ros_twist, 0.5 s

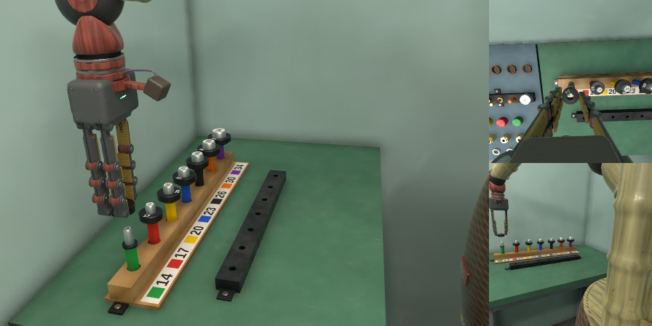R 753 272 968, 1 0 -100, 0 -100 0, 36. Camera 419 789 1268, 24 -88 -40, -97 -25 -3

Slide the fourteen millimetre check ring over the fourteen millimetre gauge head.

twist: {linear: {x: 0.000, y: 0.004, z: -0.033}, angular: {x: 0.00, y: 0.00, z: 0.00}}
gripper: {position: 0.030}
